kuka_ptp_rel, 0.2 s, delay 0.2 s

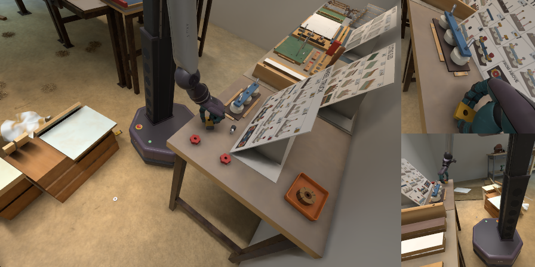R joints 42 82 12 85 -126 -31 31, 475 -130 852, 0 0 -100, 53 85 0, 25, tips 15 26 124, 24 66 125, 7 66 125, -10 40 59, -21 40 54. Torso joints 926. Base. Camera 790 -553 1412, -39 49 -78, 62 77 17

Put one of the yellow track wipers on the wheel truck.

PTP_REL {A1 7.56, A2 0.30, A3 12.10, A4 7.36, A5 8.67, A6 13.96, A7 -8.22}
GRIP(10.2)
SET_ring({ring_x 0.1, ring_y 0.8, ring_z -1.0})
SET_little({little_x -0.3, little_y 0.9, little_z -1.6})
